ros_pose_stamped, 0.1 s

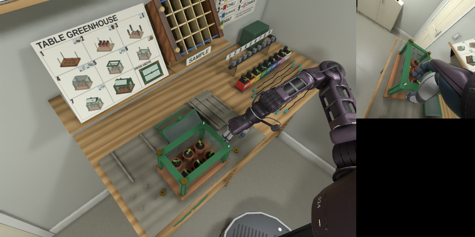R 409 -197 211, 0 0 -100, 80 60 0, 41, tips 12 12 104, 20 66 105, 6 66 105, -8 34 56, -18 33 50. Base. Camera 470 301 926, 20 -57 -80, -94 -35 2
pose: {position: {x: 0.4093, y: -0.1966, z: 0.2109}, orientation: {x: 0.445, y: 0.896, z: -0.001, w: 0.003}}
gripper: {position: 0.0412}
thumb: {thumb_x: 0.0122, thumb_y: 0.0124, thumb_z: 0.1045}
index: {index_x: 0.0201, index_y: 0.0662, index_z: 0.1052}
middle: {middle_x: 0.0056, middle_y: 0.0663, middle_z: 0.1051}
ring: {ring_x: -0.0080, ring_y: 0.0336, ring_z: 0.0556}
little: {little_x: -0.0182, little_y: 0.0332, little_z: 0.0496}
base: {forward: 0.0000, left: 0.0000, turn_left: 0.000}

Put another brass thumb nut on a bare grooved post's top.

pose: {position: {x: 0.3813, y: -0.2435, z: 0.1942}, orientation: {x: 0.407, y: 0.913, z: 0.000, w: 0.001}}
gripper: {position: 0.0410}
thumb: {thumb_x: 0.0121, thumb_y: 0.0128, thumb_z: 0.1042}
index: {index_x: 0.0200, index_y: 0.0655, index_z: 0.1050}
middle: {middle_x: 0.0055, middle_y: 0.0656, middle_z: 0.1051}
ring: {ring_x: -0.0080, ring_y: 0.0335, ring_z: 0.0552}
little: {little_x: -0.0177, little_y: 0.0331, little_z: 0.0491}
base: {forward: 0.0002, left: 0.0000, turn_left: 0.000}
